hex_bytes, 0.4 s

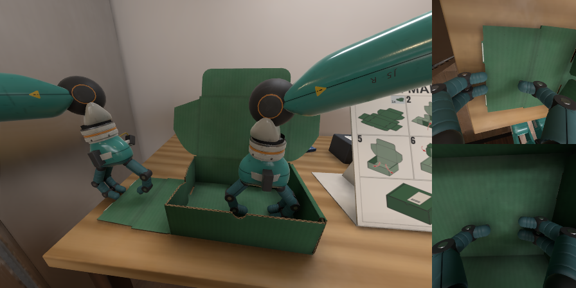R 89 269 246, 0 100 0, 99 0 -13, 42, tips 0 -30 129, 12 29 130, -12 29 130. L -206 260 300, 21 98 -4, 96 -22 -15, 46, tips 0 30 129, 12 -33 132, -12 -33 133. Base. Head 8 23. Camera 271, 0 39 92, 100 0 0

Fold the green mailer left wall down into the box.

800800800800800800A218008008008008008008008008008028536E449A80B7FAC218008008008008297EE8008267EF800800800800800
